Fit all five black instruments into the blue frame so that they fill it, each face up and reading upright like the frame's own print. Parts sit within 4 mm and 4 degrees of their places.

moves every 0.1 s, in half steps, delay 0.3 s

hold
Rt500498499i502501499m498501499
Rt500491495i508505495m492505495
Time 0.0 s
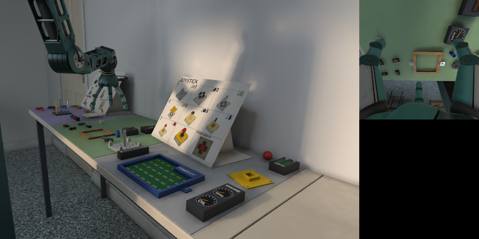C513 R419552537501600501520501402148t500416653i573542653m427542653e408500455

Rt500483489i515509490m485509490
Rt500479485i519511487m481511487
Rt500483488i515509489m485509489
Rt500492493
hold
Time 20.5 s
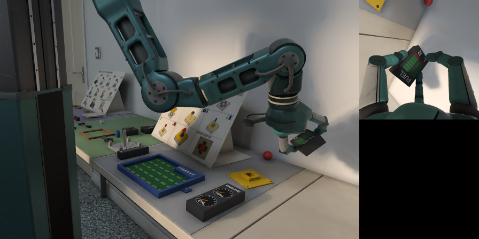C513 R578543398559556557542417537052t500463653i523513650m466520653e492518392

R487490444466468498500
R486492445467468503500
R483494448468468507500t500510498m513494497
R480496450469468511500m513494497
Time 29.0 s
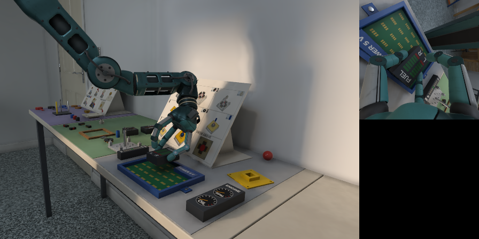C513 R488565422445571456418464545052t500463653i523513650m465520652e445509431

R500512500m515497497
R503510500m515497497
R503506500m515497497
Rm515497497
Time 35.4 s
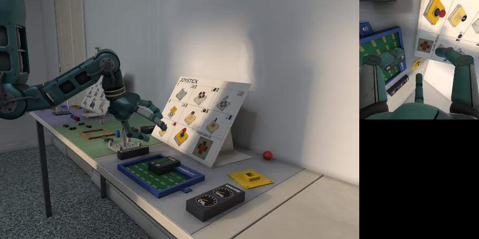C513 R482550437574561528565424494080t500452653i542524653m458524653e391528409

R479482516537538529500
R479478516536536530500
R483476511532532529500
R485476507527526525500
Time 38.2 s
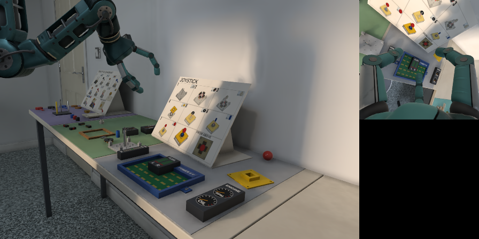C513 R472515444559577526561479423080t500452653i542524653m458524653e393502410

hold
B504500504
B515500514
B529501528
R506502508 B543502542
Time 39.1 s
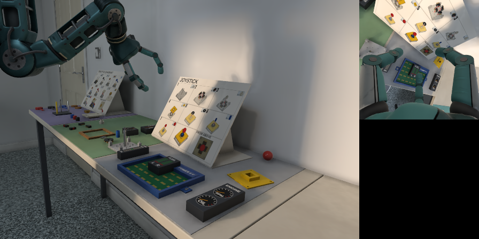C513 R476515457557576531566480428080t500452653i542524653m458524653e400502418

B554503551
B545502543
R498498497 B534501530
B519501517
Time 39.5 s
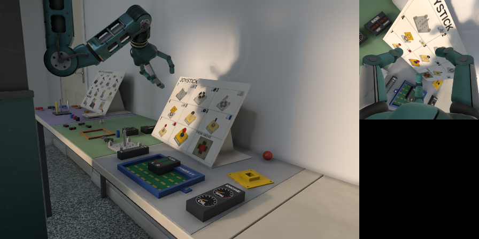C513 R484516491551577539577479440080t500452653i542524653m458524653e414502439

R500498493
R497496490
hold
hold
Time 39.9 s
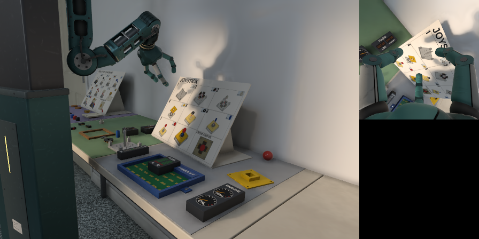C513 R485516512547577544583479448080t500452653i542524653m458524653e421502452

hold
hold
hold
hold
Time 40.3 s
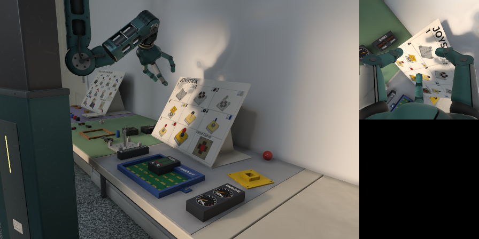C513 R484515510547576544583479448080t500452653i542524653m458524653e421502452

hold
R491510502500506507500
R483524508499514516500
R474538512500524523500
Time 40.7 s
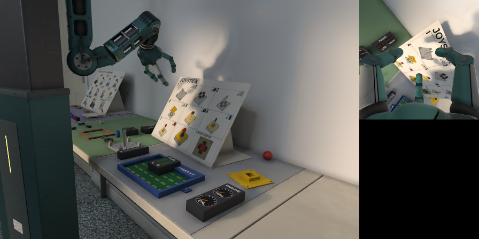C513 R485515511547577544583479448080t500452653i542524653m458524653e421502452

R467546513500530530500
R460554513497536535500
R458556514493538540500
R458558517489538541500
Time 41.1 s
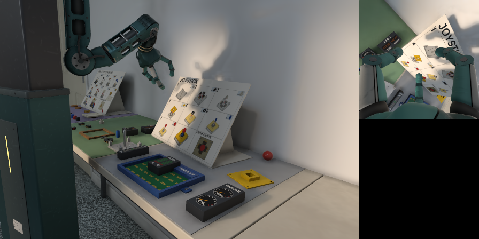C513 R481520512543581540579487440080t500452653i542524653m458524653e419501451

R460556520483536541500
R463554524477534543500
R465550524474532542500
R467546520470528540500
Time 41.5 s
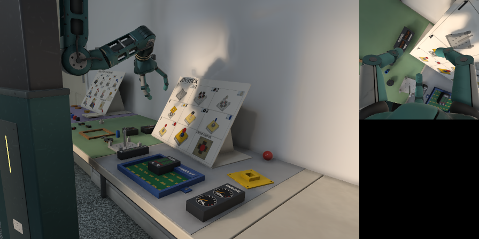C513 R472532515527593526561504421080t500452653i542524653m458524653e417501449

R468542517468526540500
R469538519466524541500
R472536519465524540500
R475532519462522539500
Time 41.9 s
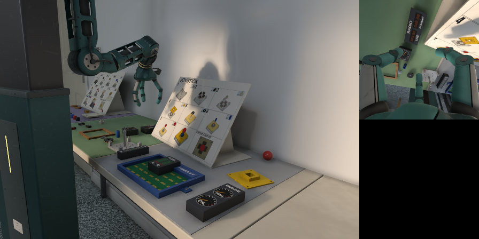C513 R464544519502600504539503408080t500452653i542524653m458524653e425502455

R476528518462522536500
R479524516466518531500
R481520512472516526500
R485514507480512520500
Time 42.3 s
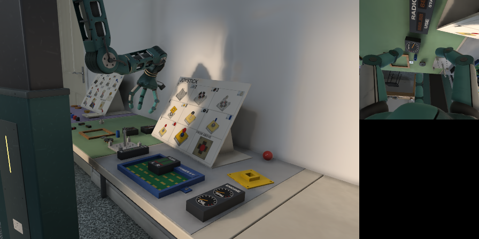C513 R457551522471594480524487404080t500452653i542524653m458524653e435500467

R490510503485508514500
hold
R498502501
hold
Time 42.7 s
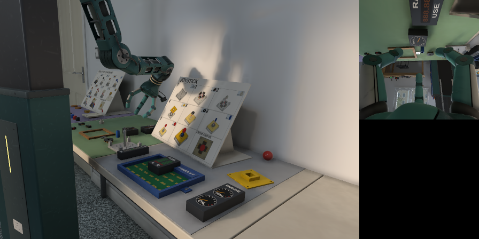C513 R452555525450579466517470406080t500452653i542524653m458524653e443496477

R500500500
hold
hold
R490510493
R479520486
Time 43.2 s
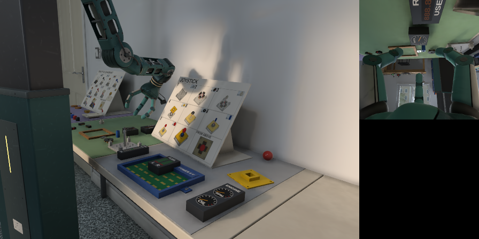C513 R452556525447577464517468407080t500452653i542524653m458524653e444495479

R470532480501500502500
R469542479
R473552481
R480554487
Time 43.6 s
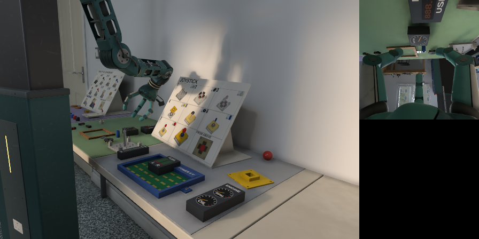C513 R449559523447577464517468407080t500452653i542524653m458524653e442496477

R490546493
R496530498500500500500
R500514500
hold
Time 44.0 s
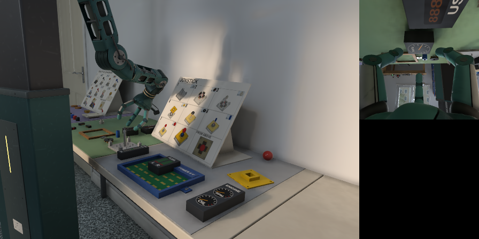C513 R444569519446576464517468407080t500452653i542524653m458524653e440497474

hold
hold
hold
Rt500506500i495497500m505497500
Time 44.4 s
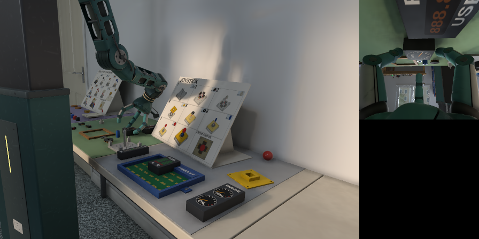C513 R443572519447577464517468407080t500452653i542524653m458524653e440497475

Rt500512500i490494500m510494500
Rt500513500i490494500m511494500
R500500500t500513500i489494500m511494500
Rt500502499i497498499m501499499
Rt500504498i492496498m503498499
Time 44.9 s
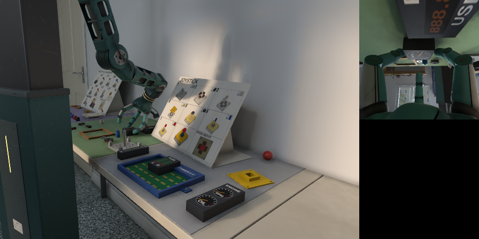C513 R443572519447577464517468407070t500458653i538522653m462522653e440497475

Rt500508497i488493496m506497497
Ri489494497
R500496500t500510497i488493496m506497498
R500488500i488493497
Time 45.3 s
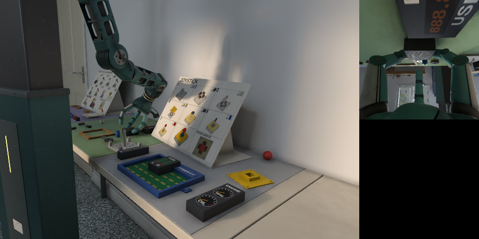C513 R443572519447577464517468407059t500462653i535520653m470517652e440497475

R500476500
R500460500
R500452500
R500450500
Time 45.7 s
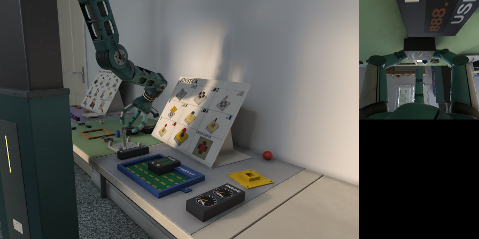C513 R444571519447577464517468407053t500463652i534520652m477514650e440497475

R500462500
hold
R500496500
hold
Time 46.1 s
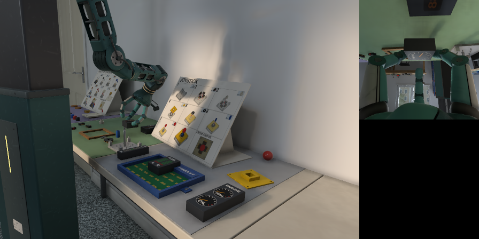C513 R443562519447577465517469407052t500463652i534520653m477513650e438498472

hold
R501486489500496497500
R505470474501492492500
R505456454501486484500
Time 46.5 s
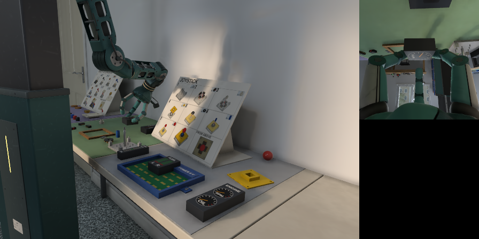C513 R443560519447577464517468407052t500463652i534520653m477513650e438498472

R505450434502482476500
R507450414503480470500
R515456401503480465500
R529466397502478460500
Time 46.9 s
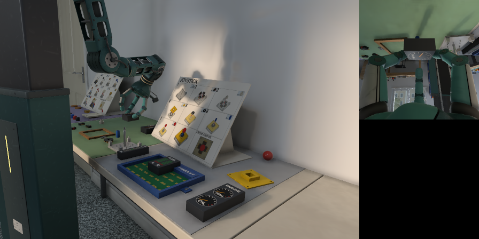C513 R445553512456581461521468408052t500463652i534520653m477513650e434500467

R542478400501478462500
R556488405498476464500
R564492409493476468500
R566496409487474470500
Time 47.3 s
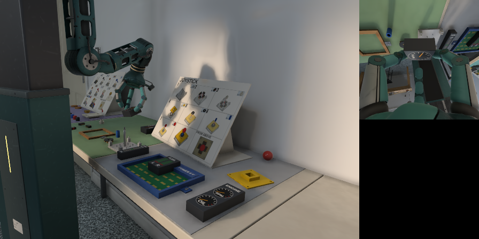C513 R450545492485590460525464410052t500463652i534520653m477513650e422502452

R566498409485474474500
R562500407481472479500
R560500404478470484500
R555504400474466489500
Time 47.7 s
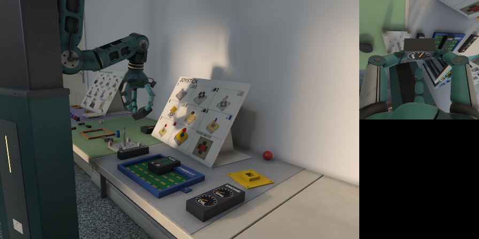C513 R463543472513588455531453417052t500463652i534520653m477513650e412500444

R549508400472464496500
R540512401470462503500
R533516404470460510500
R525522411473460518500
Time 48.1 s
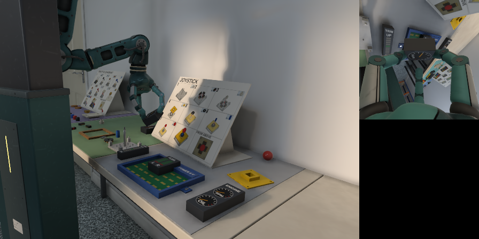C513 R475543451532579447543438434052t500463652i534520653m477513650e405499445

R522526420477462523500
R521530431481464527500t500509498i487494497
R524532439480464530500i487494497
R529532445483464531500i487494497
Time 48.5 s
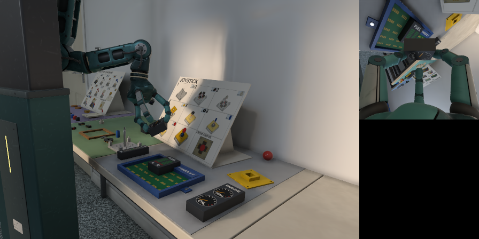C513 R482546431541572443564433461052t500463652i534520653m477513650e404499451

R536530452486464531500i487494497
R544530456486462531500i487494497
R550528460487462530500i487494497
R545526463490466523500i487494497
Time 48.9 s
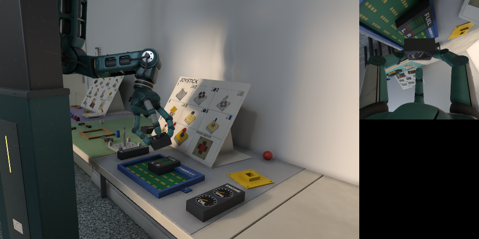C513 R487553419540573445583446489052t500463652i534520653m477513650e411501454

R538524471491470517500i487494497
R524520479494476512500i487494497
R513514485498484507500i487494496
R504506492i487494496
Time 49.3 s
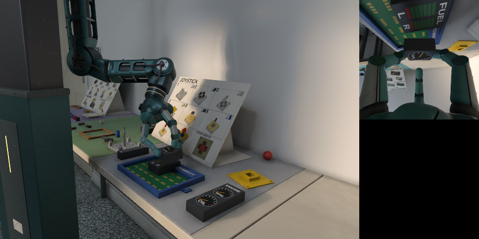C513 R496559410540576449592463516052t500463652i534520653m477513650e424502453

R502502499498498501500i487494497
Ri487494497
Ri487495497
Ri487494497
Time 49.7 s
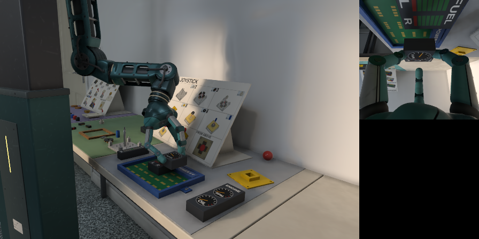C513 R499561408541577452591468525052t500463653i534520652m477513650e427502453

Ri487494497
Ri487494497
Ri487494497
Ri487494497
R498506501i487494497
R496512501499500498500i487495497
R496518501i487495497
R498520501i487495497
